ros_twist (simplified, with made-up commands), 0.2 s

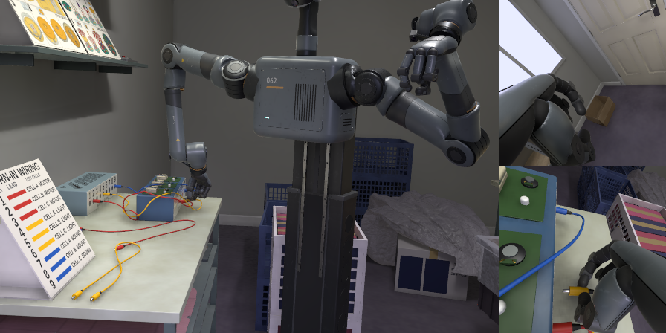R -33 -505 853, 21 -20 -96, -98 -12 -19, 0, tips 15 34 107, 25 54 109, 6 45 63, -14 43 56. L 392 441 1299, 20 -2 -98, -97 10 -20, 10, tips 18 -28 107, 26 -65 109, 6 -44 75, -13 -40 67. Base. Camera 1471 771 1307, -82 -55 -16, -56 82 4

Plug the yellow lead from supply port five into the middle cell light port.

right_twist: {linear: {x: 0.014, y: -0.018, z: -0.002}, angular: {x: 0.00, y: 0.02, z: -0.05}}
right_gripper: {position: 0.000}
right_thumb: {thumb_x: 0.000, thumb_y: -0.012, thumb_z: 0.008}
right_index: {index_x: 0.005, index_y: 0.007, index_z: 0.008}
right_middle: {middle_x: 0.000, middle_y: 0.000, middle_z: 0.000}
right_ring: {ring_x: 0.000, ring_y: 0.000, ring_z: 0.000}
left_twist: {linear: {x: 0.000, y: 0.000, z: 0.000}, angular: {x: 0.00, y: 0.00, z: 0.00}}
left_gripper: {position: 0.010}
left_thumb: {thumb_x: 0.000, thumb_y: 0.000, thumb_z: 0.000}
left_index: {index_x: 0.000, index_y: 0.000, index_z: 0.000}
left_middle: {middle_x: 0.000, middle_y: 0.000, middle_z: 0.000}
left_ring: {ring_x: 0.000, ring_y: 0.000, ring_z: 0.000}
cmd_vel: {linear: {x: 0.000, y: 0.000}, angular: {z: 0.00}}
